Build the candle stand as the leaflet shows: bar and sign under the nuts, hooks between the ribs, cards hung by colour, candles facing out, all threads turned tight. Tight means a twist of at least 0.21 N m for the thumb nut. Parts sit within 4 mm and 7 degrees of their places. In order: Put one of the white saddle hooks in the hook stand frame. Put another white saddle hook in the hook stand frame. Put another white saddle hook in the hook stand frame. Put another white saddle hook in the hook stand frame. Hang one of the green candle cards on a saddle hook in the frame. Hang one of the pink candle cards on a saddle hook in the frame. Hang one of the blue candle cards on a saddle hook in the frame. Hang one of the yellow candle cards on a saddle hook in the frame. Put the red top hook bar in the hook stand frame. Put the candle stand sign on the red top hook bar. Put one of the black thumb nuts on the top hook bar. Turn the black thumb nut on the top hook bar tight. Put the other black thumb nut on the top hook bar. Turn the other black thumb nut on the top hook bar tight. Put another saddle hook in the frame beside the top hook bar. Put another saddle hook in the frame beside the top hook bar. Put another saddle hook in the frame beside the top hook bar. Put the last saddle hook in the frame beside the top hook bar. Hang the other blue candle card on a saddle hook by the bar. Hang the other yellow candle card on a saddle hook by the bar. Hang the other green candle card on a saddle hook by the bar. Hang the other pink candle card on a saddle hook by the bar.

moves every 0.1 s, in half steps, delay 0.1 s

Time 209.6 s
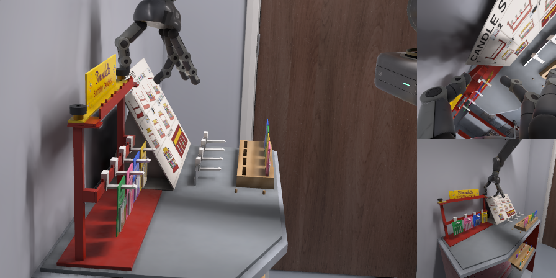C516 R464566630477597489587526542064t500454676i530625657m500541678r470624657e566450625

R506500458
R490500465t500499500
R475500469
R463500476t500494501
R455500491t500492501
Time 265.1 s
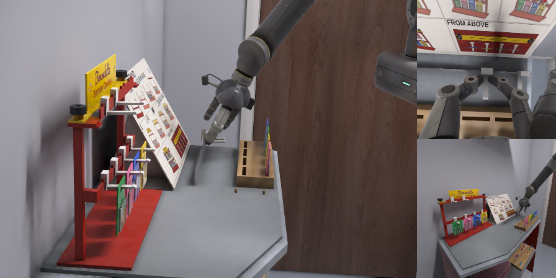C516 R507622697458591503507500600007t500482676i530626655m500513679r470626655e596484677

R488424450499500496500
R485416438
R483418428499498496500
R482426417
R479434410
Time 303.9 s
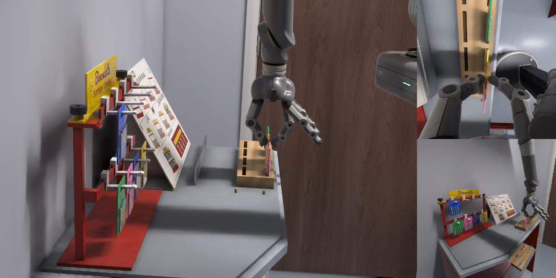C516 R545613661501600509600500494005t500485676i530625657m500513678r470624657e546462601

Rt500505500m500495500
R500490500t500502499m500498499
R500472500t500505497i500497503m500492496r500497503
R500458500t500508495i500494505m500487493r500493506
R500454500t500510495i500493506m500486493
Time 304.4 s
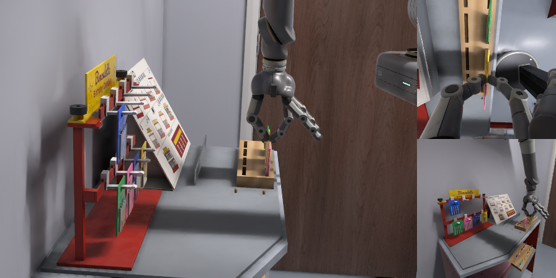C516 R545609661501600509600500494000t500489676i530623658m500510678r470623658e547460599

R500466498i500492506m500486494r500492506
R500484498i500492506r500492506
Ri500492506r500492506
Ri500492505r500492505
Ri500492505r500492505
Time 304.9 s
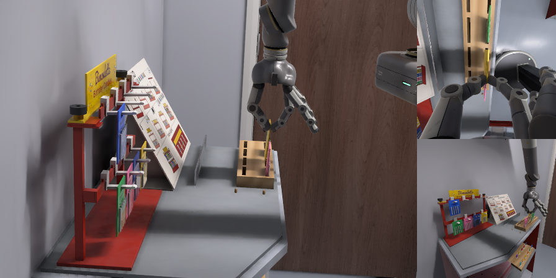C516 R545603661501600509600500494000t500489675i530612667m500510677r470611668e551456595

R500492502i500492505r500492505
R498474501i500492505r500492505
R494450499i500492504r500493504
R489426493i500492504r500496502
R480416481500500502500
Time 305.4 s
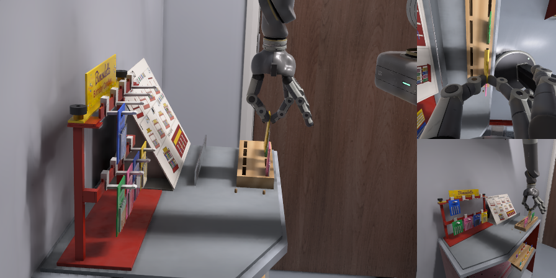C516 R544595661501600509600500494000t500489675i530600674m500510677r470600674e553453592

R470418462501502502500i500496502r500498500
R463434441501502504500
R457456423501500504500r500497501
R454472412500502506500e545482437
R450480405500502506500e544486439
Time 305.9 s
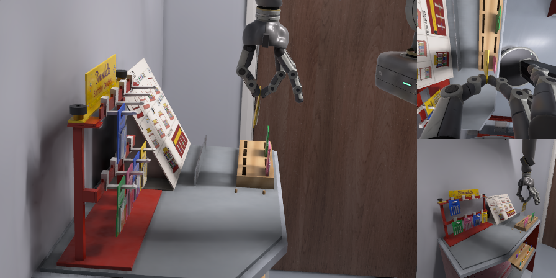C516 R535577646497599510600504493000t500489675i530595676m500510677r470597675e566443574

R449484401500502508500e540492438
R447486398500500508500
R447484400500500508500
R447484400500502508500
R449484401500502508500
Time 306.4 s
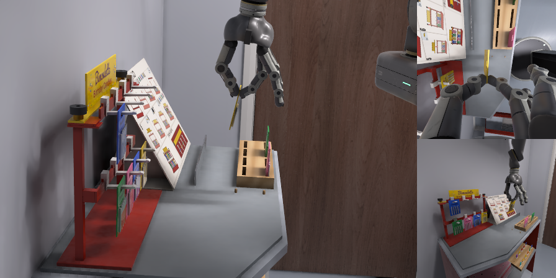C516 R520572618489599511599512491000t500489675i530595676m500510677r470596676e578441556

R449484401500502508500
R449484401498500508500
R447484400498500508500
R448486404500502508500
R447490408500502508500
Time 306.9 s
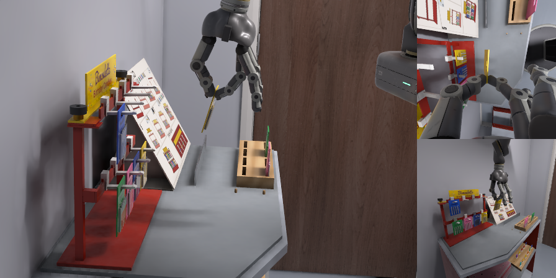C516 R507568593483598511598518490000t500489675i530595676m500510677r470596676e587446539

R444492410499500506500
R443494416499500506500
R441496421
R442496426
R441498430500500502500
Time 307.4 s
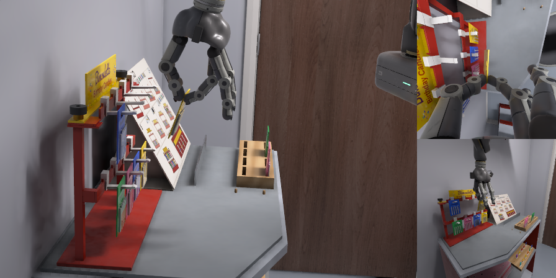C516 R490566567478597511597523488000t500489675i530595676m500510677r470596676e589456527

R442502434
R450502446
R463502460500498502500
R477502476
hold
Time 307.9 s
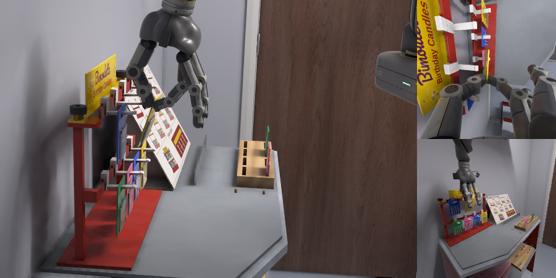C516 R477566552478597512597524489000t500489675i530595676m500510677r470596676e583466521

hold
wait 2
R500500500
hold
hold
R490498500503500505500
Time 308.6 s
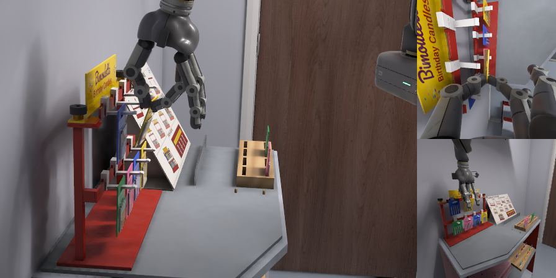C516 R476567551477597511596524489000t500489675i530595676m500510677r470596676e582467521

R482498499506500508500
R475500500505500505500
R471500501503500505500
R470500503
R472502503
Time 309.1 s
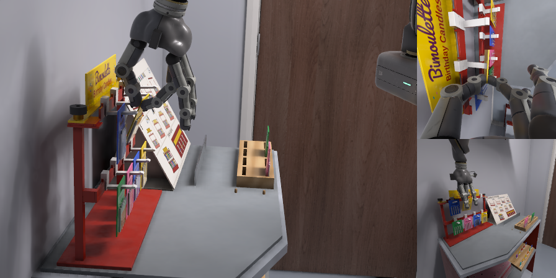C516 R471566551473595515595529490000t500489675i530595676m500510677r470596676e581470519

R475504502
R479504501
R487502501
hold
hold
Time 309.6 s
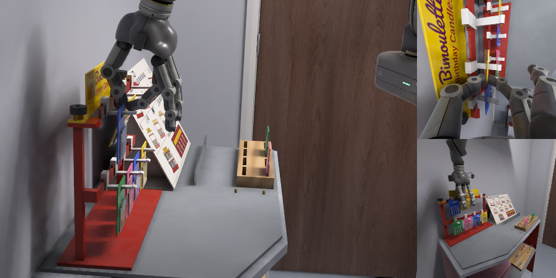C516 R464567551472595515595529490000t500489675i530595676m500510677r470596676e576473520

hold
Rt500504498m500493497
R502500500499500504500t500501500m500499500
R502500500501500504500t500498500m500501500
R502500500501500504500t500497500m500503500
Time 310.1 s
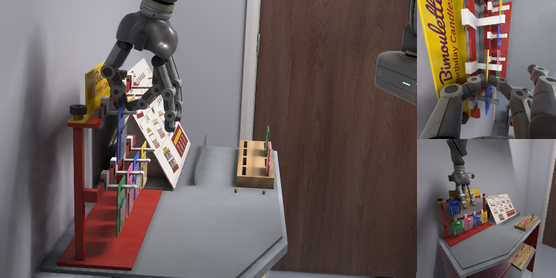C516 R464567552471595514595530490000t500489676i530595676m500510678r470596676e577473520

Rt500496500m500504500
R500500500t500492500i500508496m500507500r500508496
Ri500518490r500517491
Rt500495500i500520488r500517490
Rt500496500i500518488r500516489
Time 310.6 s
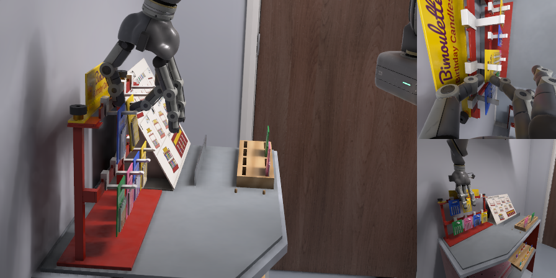C516 R465567552469594515594532490012t500482675i530606670m500517678r470607671e578473520

Ri500513490r500514490
Rt500496501i500509493r500511491
Ri500506495
R498498500t500495501r500503497
R498484500500500498500t500495502
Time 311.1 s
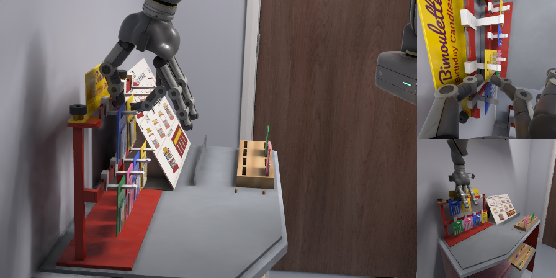C516 R465567551469594515594532490014t500481675i530623658m500518678r470623658e578473520

R498468501r500501499
R504462501499500496500t500495502
R513462499t500499500
R529466499499500498500t500502499
R548474498500500498500e541466502
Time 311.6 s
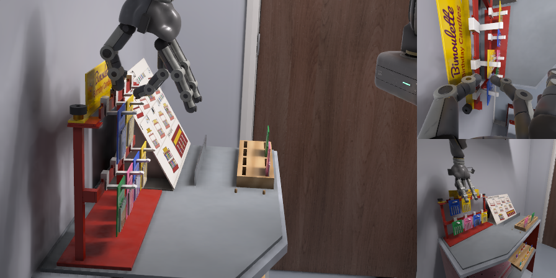C516 R467559551472595514595530490018t500477677i530624657m500518678r470624657e579469521

R559480504500500498500
R562486516
R555498534501500496500
R547510553500500494500
R542518572500500494500
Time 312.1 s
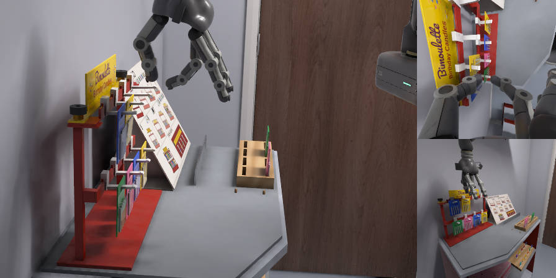C516 R482555556473595514595528490017t500479676i530624657m500518678r470624657e591460522

R544526589500500494500
R548528597500500492500
R550528597498500491500
R549530599498500491500
R551530599500500492500
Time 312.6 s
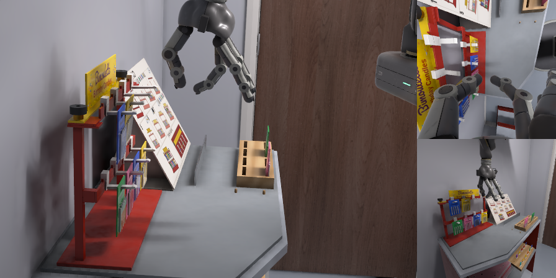C516 R495563581480597513597522490017t500479676i530624657m500518678r470624657e589452532

R551530599500500492500
R549528599500498494500
R549530599500498494500
R549530599498500491500e460486562
R549528599498500491500e457490565
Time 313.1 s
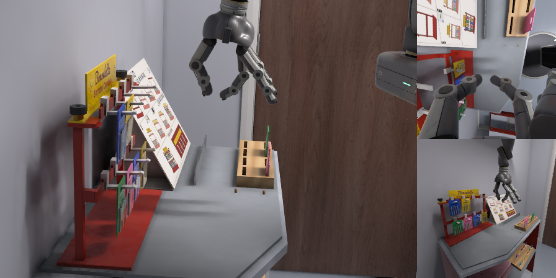C516 R509571609486598511599515492017t500479676i530624657m500518678r470624657e580446546

R549528599500500492500e457496564
R549530599500500494500e457502564
R549530599500500494500e454508567
R551530599500498492500
R549528599500498492500
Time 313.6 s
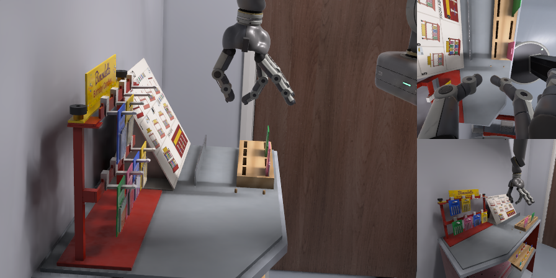C516 R523580637493599510599508492017t500479676i530624657m500518678r470624657e568445565

R549528599500500494500
R549530599500500494500
R550534597500500494500
R548540595499500496500
R546544588
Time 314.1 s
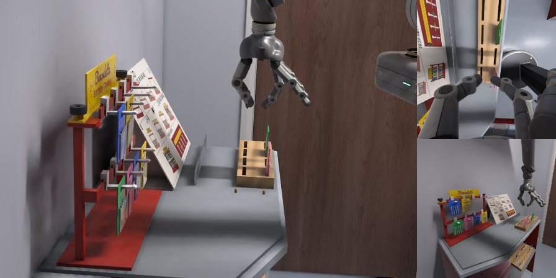C516 R537589664499600508600501493017t500479676i530624657m500518678r470624657e556451587

R542546581500500498500
R532546562
R520544542
R513542524
R506538510
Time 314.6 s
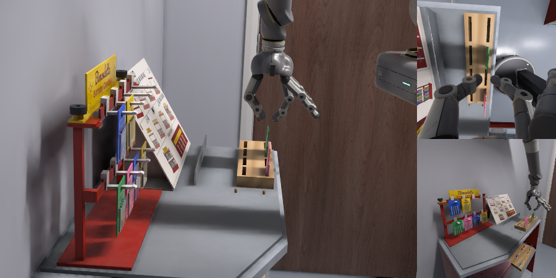C516 R546602682501600508600500493017t500479676i530624657m500518678r470624657e549460608

R501522502
hold
R500500498
hold
hold
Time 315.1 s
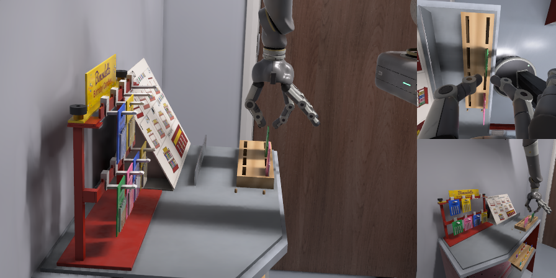C516 R546606682501600508600500493017t500479676i530624657m500518678r470624657e547463611

hold
R500512500
R500526500502500500500
R500532500
R500530500
R500518500
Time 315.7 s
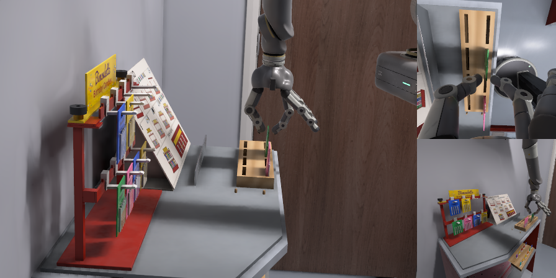C516 R546611682500600509600500493017t500479676i530624657m500518678r470624657e546466613

hold
hold
hold
Rt500505500m500495500
hold
hold
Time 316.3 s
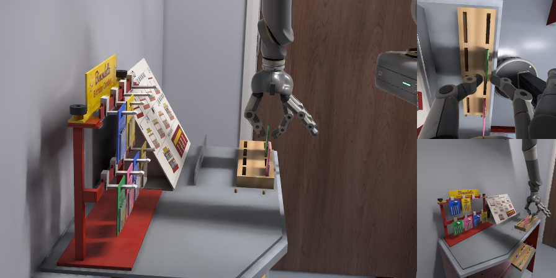C516 R546613682500600509600500493013t500481676i530624657m500517678r470624657e545467614

Rt500505500m500495500
Rt500505500m500495500
Rm500495500
Rt500505500m500495500
Rt500501500m500499500
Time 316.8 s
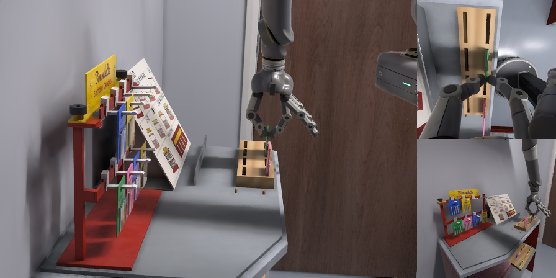C516 R546613682500600509600500493000t500487676i530624657m500510678r470624657e545467614

Rt500503498i500498501m500494497r500498502
Rt500506497i500493506m500488494r500496504
Rt500509496i500492506m500485493r500493506
Ri500492506m500487494r500492506
R500488500t500509496i500492506m500487494r500492506
R500470500i500492505r500492506
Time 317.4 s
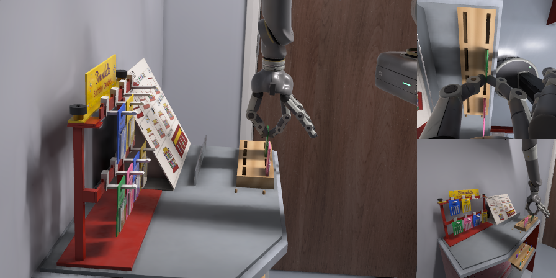C516 R546613682500600509600500493000t500488675i530616663m500508677r470618662e545467614

R500458498i500492505r500492505
R502456499i500492505r500492505
R500466500i500492505r500492505
R500484500i500493504r500492505
Ri500492504r500492505
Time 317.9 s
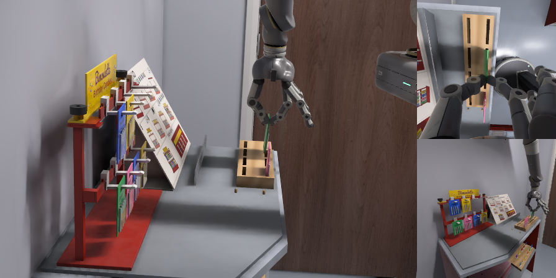C516 R546603682500600509600500493000t500488675i530605671m500509677r470607670e548461610

Ri500493504r500491504
hold
R500492500
R498474501
R494450499
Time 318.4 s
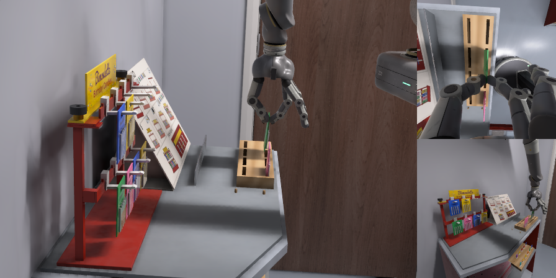C516 R546602682500600509600500493000t500488675i530596676m500509677r470595676e548461609

R489426493
R483414479500500502500
R472418462499500504500
R465434444501502504500
R459456426500502506500
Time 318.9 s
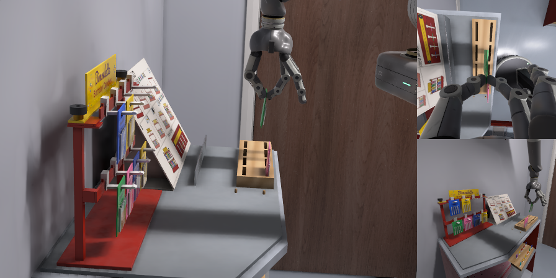C516 R542583678498600509600502493000t500488675i530596676m500509677r470595676e556450597

R452472412500502508500
R450480403500502510500
R449484399500502510500
R449484401501502511500
R449484401500502510500e544484441
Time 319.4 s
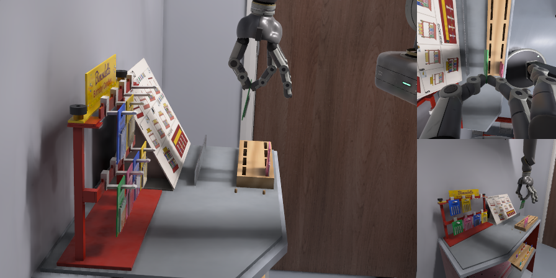C516 R531575656491599510599510491000t500488675i530596676m500509677r470595676e567442578

R449484399500502508500e543488445
R451484401500502510500e539492442
R449484401500502510500e537498441
R449486401500502510500
R449486401500502510500
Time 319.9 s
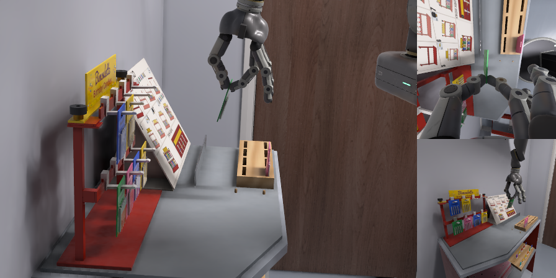C516 R515570626481598511597520489000t500488675i530596676m500509677r470595676e578440561

R448486404500502510500
R445488406500500508500
R446490412500500508500
R443492416
R444496420499502504500
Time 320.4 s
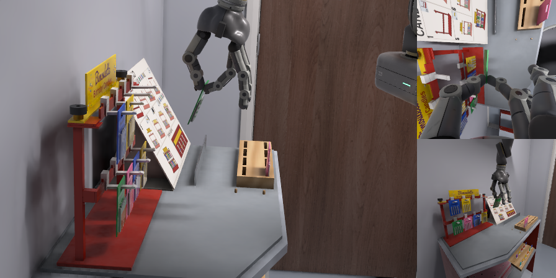C516 R501567601474596512595527487000t500488675i530596676m500509677r470595676e585444544

R443498424499502504500
R442500428499500504500
R442500434
R450502446
R461502459
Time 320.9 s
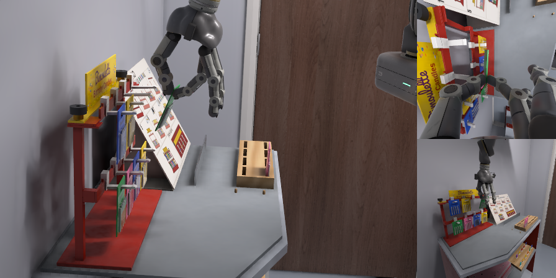C516 R484566578471595512594530486000t500488675i530596676m500509677r470595676e583455531

R477500478
R492500492
hold
hold
hold
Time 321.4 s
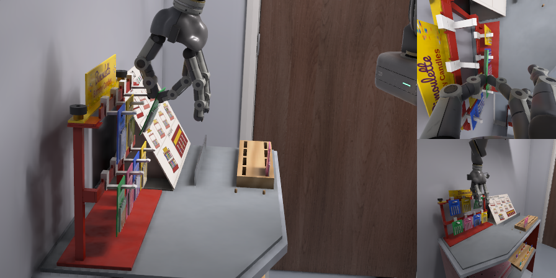C516 R478566572471595512594531486000t500488675i530596676m500509677r470595676e581459529

hold
hold
hold
R489498501500496500500
R479498503500492498500
R472500503500494498500
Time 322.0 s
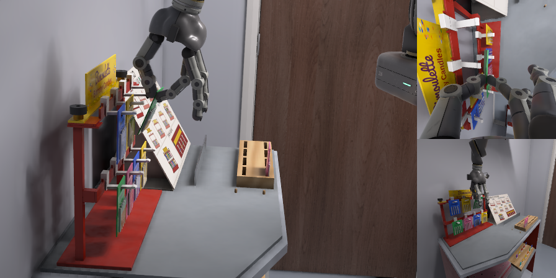C516 R477566572471595511594531488000t500488675i530596676m500509677r470595676e580459529

R468502502500496500500
R471502501
R472502503
R475502502
R479504503
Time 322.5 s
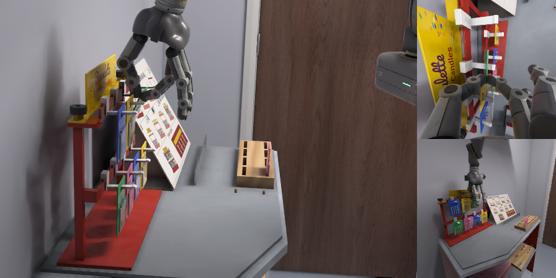C516 R469567573471595511595530491000t500488675i530596676m500509677r470595676e574462531

hold
R496500499
hold
hold
R500500502501500502500t500506498i500499500m500490496
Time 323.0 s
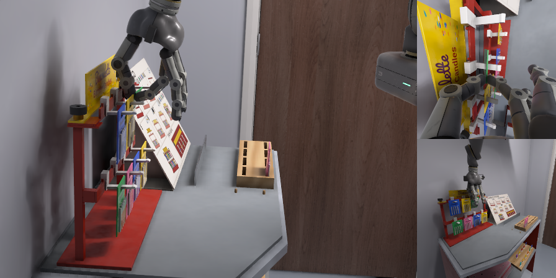C516 R466567573471595511595530491000t500488675i530596676m500509677r470595676e571464531

R501500502501500504500t500502499m500497499
R502500500501500504500t500499500i500501500m500501500
R502500500501500504500t500498500i500501500m500502500
Rt500497500m500503500
Rt500496500m500504500
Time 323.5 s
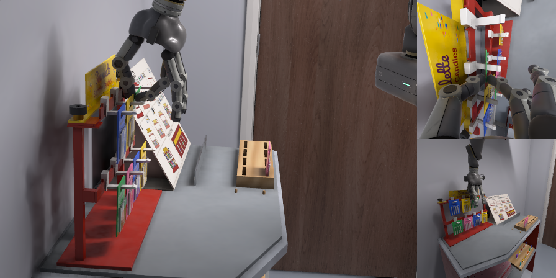C516 R467567573468594511594533491001t500486676i530596676m500511678r470595676e573463531

Rt500493500i500514492m500507500r500513493
Ri500520488r500520489
Rt500496500i500522486
Ri500516489m500502500r500517489
Ri500510492r500511491
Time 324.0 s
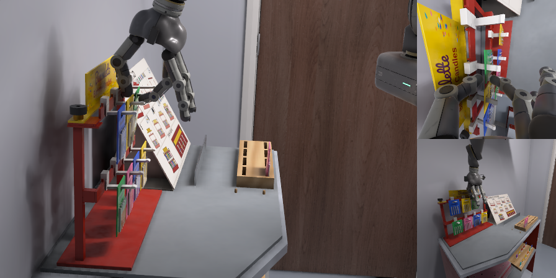C516 R467567573468594511594533491014t500480675i530616664m500518678r470614666e573463531

R498498500r500508493
R498482500499500498500i500503497r500503497
R500466500499500496500t500498501i500504496r500505496
R506462501499500496500t500499501r500505496
R515464500499500496500i500505496r500505496
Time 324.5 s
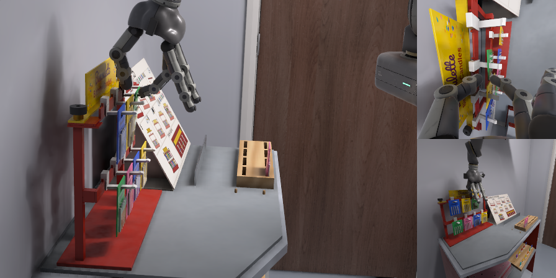C516 R467562573469595511594532491016t500479676i530621660m500518678r470622660e573462531

R532468498i500503497
R548476498i500503497
R563482503500500498500i500501499
R569490511
R564506526500500494500e533468515
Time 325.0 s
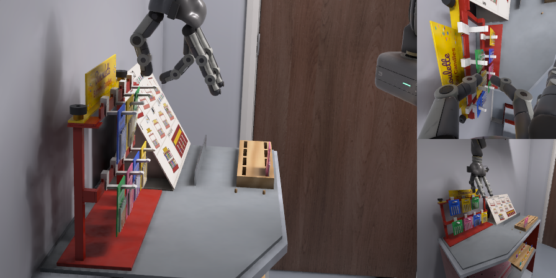C516 R479555573471595511595530491016t500479676i530625657m500518678r470625657e583455532

R560522542500500492500e513474522
R560536556500500490500
R568544565501498488500
R573546570499498487500
R573548572499500487500
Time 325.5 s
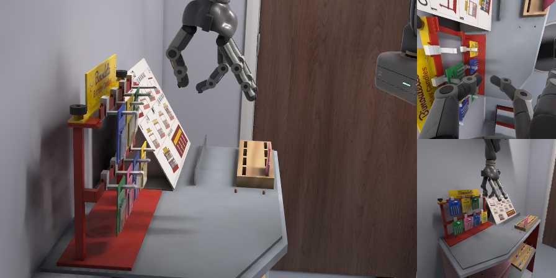C516 R497564587479597510597522492016t500479676i530625657m500518678r470625657e587448538

R573548572500500485500
R573548572500500485500
R573548572499500487500
R575548572501498488500
R573548572501498488500
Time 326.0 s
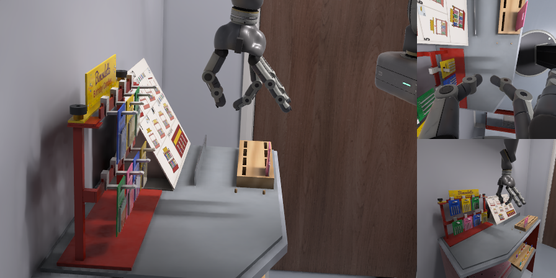C516 R518577607490599509599510493016t500479676i530625657m500518678r470625657e580445548

R571548571499500487500
R568550575499500487500
R563550580500500492500
R552550579501500496500
R544550573500500498500
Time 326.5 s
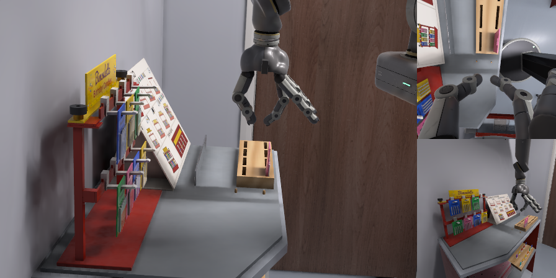C516 R536592628499600509600501494016t500479676i530625657m500518678r470625657e566447563

R532548560
R522544543e466518562
R511540521e474516545
R504534507
R501520502
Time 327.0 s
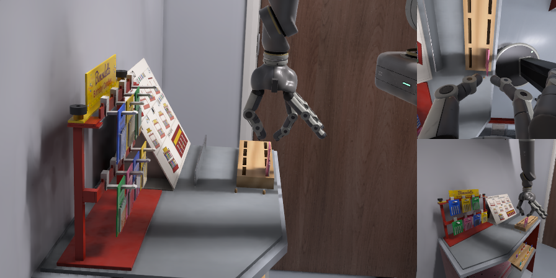C516 R543604640500600508600500494016t500479676i530625657m500518678r470625657e555452581

R500506500
hold
hold
hold
hold
